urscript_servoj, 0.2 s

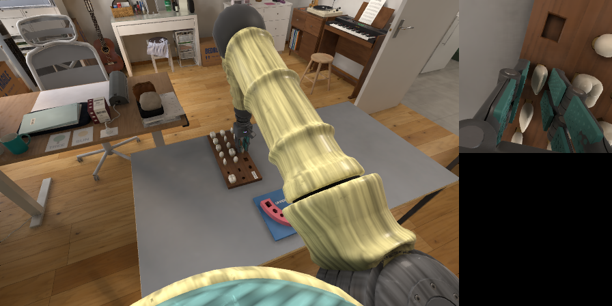R joints 111 9 -21 81 30 -34 -31, 792 -501 49, 0 0 -100, 18 98 0, 26. Torso joints 740. Base. Head -30 45. Camera 121 -41 811, 61 -35 -71, -50 -87 0
servoj([1.9405, 0.1612, -0.3646, 1.4195, 0.5150, -0.5970, -0.5368])
rq_move(196)
set_torso([0.740])
set_base([0.000, 0.000, 0.0000])
set_head([-0.5226, 0.7844])

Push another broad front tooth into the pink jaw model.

servoj([1.9407, 0.1611, -0.3649, 1.4192, 0.5147, -0.5983, -0.5364])
rq_move(250)
set_base([0.000, 0.000, 0.0001])
set_head([-0.5248, 0.7843])
